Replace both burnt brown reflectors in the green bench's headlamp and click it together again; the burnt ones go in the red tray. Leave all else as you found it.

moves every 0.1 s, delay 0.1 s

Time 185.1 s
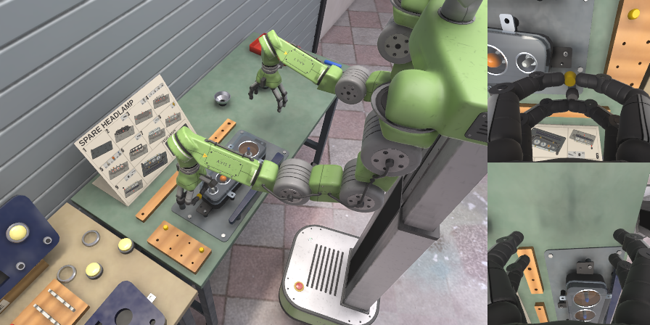C552 R528741515500600500583500444114t518435647i518565647m482565647r482435647e594689475 L465744403500600501448501415010t518514631i518488631m482495629r482506629e538693383

L485504450i499512493
L486513453i499512493
L489524464i498512493
L494536479i498512493
L498538491i498512493
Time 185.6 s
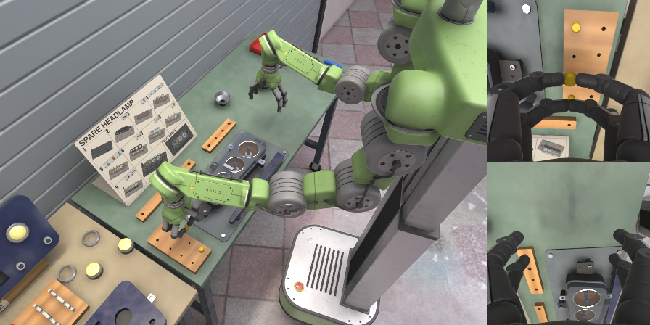C552 R528741514500600500583500444114t518435647i518565647m482565647r482435647e594689475 L456754379501600501448501415010t518514631i518488631m482495629r482506629e533696373

L500530498i498512493
L501518501i498512493
Li498512493
Li498512493
Li498512493
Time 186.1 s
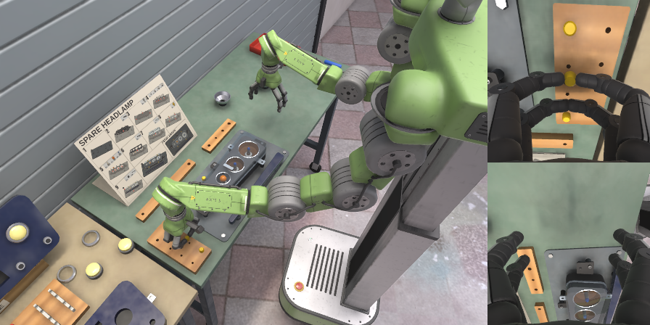C552 R528741515500600500583500444114t518435647i518565647m482565647r482435647e594689475 L456763379500600500448500415010t518514631i518488631m482495629r482506629e533698373

Li498512493
L501501500500500499500i498512493
L502503500500500497500i498512493
L502504500501500496500i498512493
L502505500501500495500i498512493
